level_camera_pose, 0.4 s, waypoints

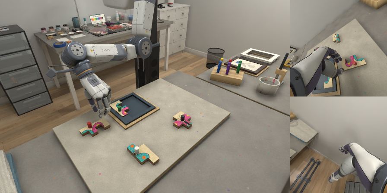R -483 -69 762, 0 100 0, -75 0 -66, 96, tips 15 -12 123, 21 106 124, 4 106 125, -13 107 122, -28 104 102. L -184 422 515, -1 100 0, -79 -1 61, 25, tips 15 -27 124, 24 -66 125, 7 -67 125, -10 -40 66, -22 -39 59. Camera 509, -1 57 82, 100 2 0
R379483440500600500425500434096t500500500i500500500m500500500r500500500l500500500 L454605379499600500421499561025t500500500i500500500m500500500r500500500l500500500

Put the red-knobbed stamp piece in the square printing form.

L446607372500600499417500555025t500501500r500500499l501500500
